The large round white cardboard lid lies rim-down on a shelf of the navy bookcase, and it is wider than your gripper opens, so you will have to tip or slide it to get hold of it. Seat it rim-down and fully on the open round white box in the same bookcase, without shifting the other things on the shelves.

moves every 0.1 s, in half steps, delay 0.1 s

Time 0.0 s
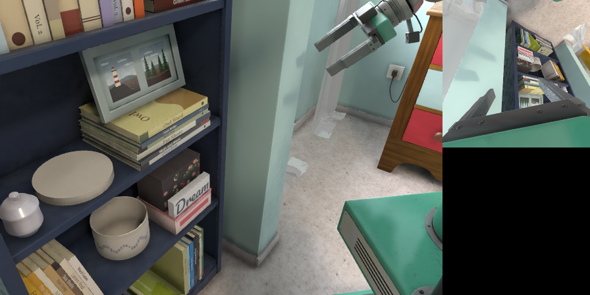C534 R562572454427567507502513401110e616494373

hold
R492506499502498498500
R478514496504496496500
R456528494510492495500
R436542492517490491500
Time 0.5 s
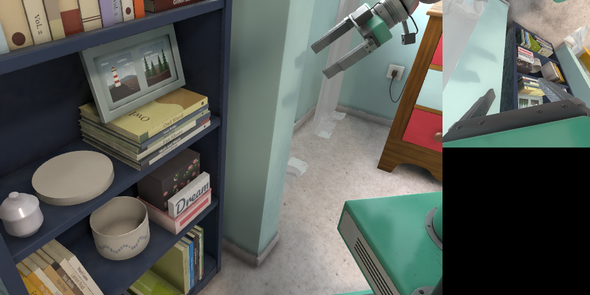C534 R559574454427568507504515401110e615494373

R421554489521486488500
R413560486523484488500
R409560486523484488500
R409560484523486486500
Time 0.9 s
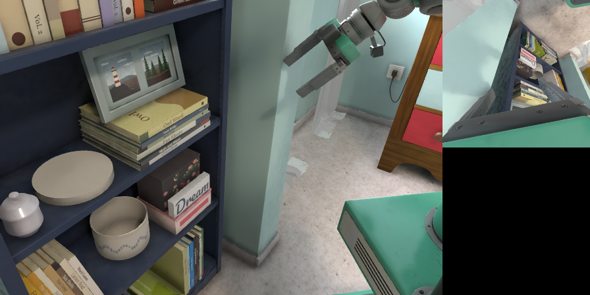C534 R543585452432573510516527405110e611494371

R405556480525486486500
R406556474525484488500
R406550470525484490500
R407546464527484494500
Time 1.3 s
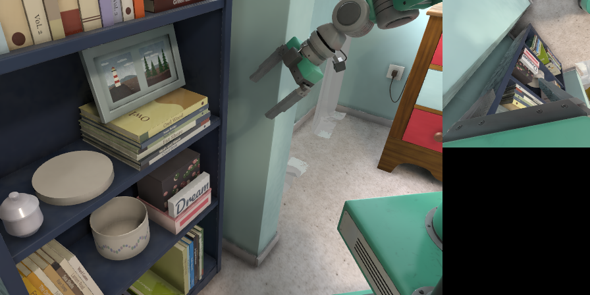C534 R524597448437576515529541413110e605495372

R405540458528484498500
R406538454528484500500
R406536448528484500500
R409532442528484500500
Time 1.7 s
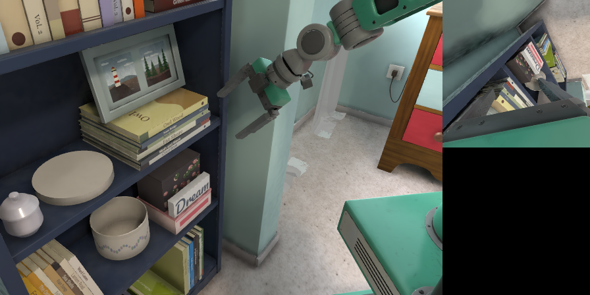C534 R505605439437574522539555426110e598496372

R411528436526484500500
R412526430526484502494
R414526422526484504500
R411528418524482504487
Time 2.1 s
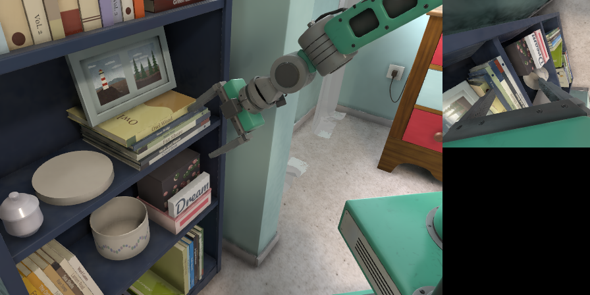C534 R489610427433568530544569442109e590498370

R406528409522480504500
R406528403520478504480
R408524400518476504500
R499502506500500498500
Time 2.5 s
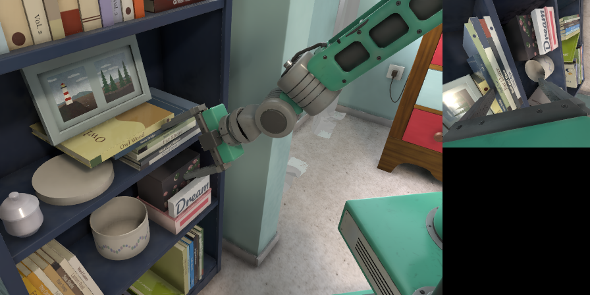C534 R477612413427558535542580457107e582501365

R504506502498500498506
R504506502
hold
hold
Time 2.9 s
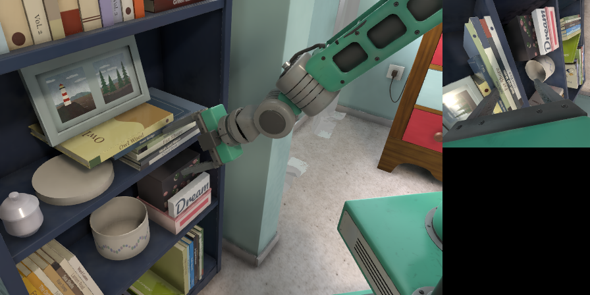C534 R477612413427558536542580457089e582502365

hold
R500500502500500500500
R498496504500500502496
R505492494502500502500
